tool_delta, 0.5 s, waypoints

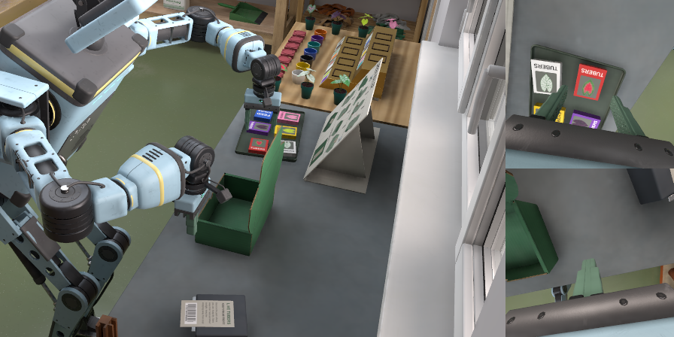R -69 976 1186, 1 100 0, -28 0 -96, 0. L 104 1023 1772, 0 100 0, -99 0 12, 71. Base. Camera 1108, 4 55 83, 100 -8 0

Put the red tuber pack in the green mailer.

R500500500500500500501 L501498564500500501500 B500500500
